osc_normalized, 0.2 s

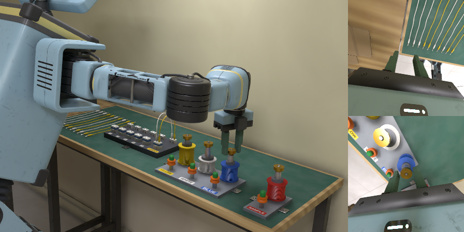R 438 -500 112, 1 0 -100, 95 -30 1, 37. L 360 365 161, -1 0 -100, 0 -100 0, 39. Base. Camera -591 -1207 605, 70 65 -30, 69 -73 3

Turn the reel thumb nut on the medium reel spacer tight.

[0.001, -0.001, 0.003, 0.001, -0.002, 0.621, 0.33, 0.000, 0.000, 0.000, 0.000, 0.000, 0.000, 0.28, 0.000, 0.000, 0.000]
